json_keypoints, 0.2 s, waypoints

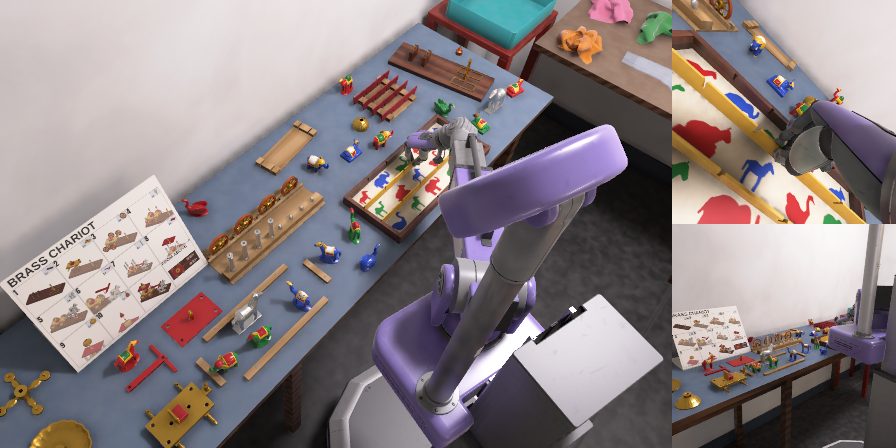R 600 -301 51, 3 -1 -100, 93 37 3, 0, tips 16 41 122, 23 54 121, 5 52 124, -8 29 71, -16 29 63. Base. Camera -230 609 1405, 46 -35 -82, -54 -84 5
{"arm": {"points": [595.6, -299.3, 171.0, 590.3, -304.3, 50.8, 608.9, -297.0, 51.4], "thumb": [15.6, 40.7, 121.9], "index": [23.4, 54.3, 120.9], "middle": [5.4, 52.5, 123.7], "ring": [-7.8, 29.1, 71.4], "little": [-16.0, 29.0, 62.8]}, "base": [0.0, 0.0, 0.000]}

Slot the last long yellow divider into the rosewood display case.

{"arm": {"points": [596.2, -300.1, 165.7, 590.8, -304.5, 45.4, 609.4, -297.2, 46.0], "thumb": [18.2, 60.9, 112.2], "index": [21.6, 46.2, 118.0], "middle": [5.0, 40.8, 117.7], "ring": [-8.0, 29.0, 69.5], "little": [-15.2, 29.1, 64.2]}, "base": [0.0, 0.1, 0.000]}
